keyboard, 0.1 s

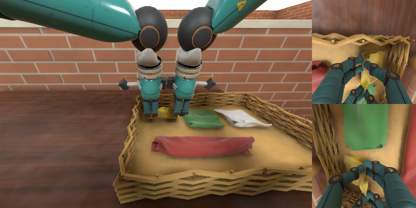R 76 197 317, -1 94 33, 2 33 -94, 0, tips 0 -7 144, 12 7 146, -12 8 146. L -16 197 313, -1 94 33, -2 -33 94, 0, tips 0 8 144, 12 -8 146, -12 -7 145. Base. Head 0 29. Camera 260, 0 48 88, 100 0 0

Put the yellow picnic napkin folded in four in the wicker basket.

R> f7 s5 k1 L> f7 s5
